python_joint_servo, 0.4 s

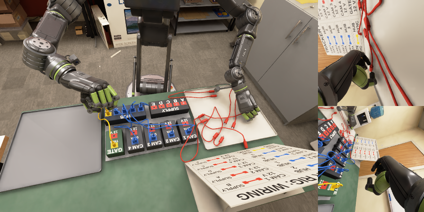R joints 74 19 -57 39 115 -57 -104, 713 -88 239, 55 30 -78, -9 95 31, 11, tips 17 29 106, 17 66 108, 6 44 74, -10 40 66, -21 39 60. L joints 33 58 -61 79 -5 -48 36, 530 536 10, 13 76 -64, -99 17 0, 13, tips 17 -27 106, 17 -67 108, 6 -44 75, -10 -40 66, -22 -39 59. Torso joints 432. Base. Camera 940 67 625, -57 1 -82, -5 100 5
right.servo_j([1.295, 0.325, -1.002, 0.673, 2.003, -0.999, -1.808])
right.gripper.move(0.011)
right.move_thumb(0.017, 0.029, 0.106)
right.move_index(0.017, 0.066, 0.108)
right.move_middle(0.006, 0.044, 0.074)
right.move_ring(-0.010, 0.040, 0.066)
right.move_little(-0.021, 0.039, 0.060)
left.servo_j([0.584, 1.016, -1.073, 1.371, -0.090, -0.831, 0.621])
left.gripper.move(0.013)
left.move_thumb(0.017, -0.027, 0.106)
left.move_index(0.017, -0.067, 0.108)
left.move_middle(0.006, -0.044, 0.075)
left.move_ring(-0.010, -0.040, 0.066)
left.move_little(-0.022, -0.039, 0.059)
torso.move(0.432)
base.move(0.000, 0.000, 0.000)

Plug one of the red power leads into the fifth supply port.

right.move_middle(0.006, 0.044, 0.073)
left.servo_j([0.583, 1.010, -1.073, 1.362, -0.094, -0.826, 0.623])
left.gripper.move(0.014)
left.move_middle(0.006, -0.043, 0.074)
left.move_little(-0.021, -0.039, 0.059)
